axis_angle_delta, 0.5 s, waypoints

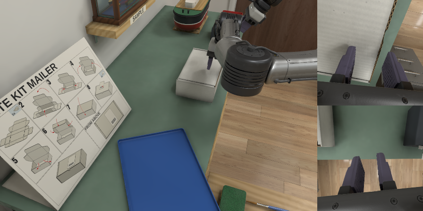R 473 -46 953, 50 13 -86, 39 -92 8, 24. L 451 237 904, 8 2 -100, -96 -25 -8, 47. Base. Camera 158 1059 1451, 42 -62 -66, -82 -57 0

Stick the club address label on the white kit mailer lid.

right position: 1.1 -6.0 -0.2; rotation: -0.44 -0.28 0.85 29.3
left position: 9.6 -0.1 5.4; rotation: -0.17 0.98 0.01 3.6; gripper: 3.2
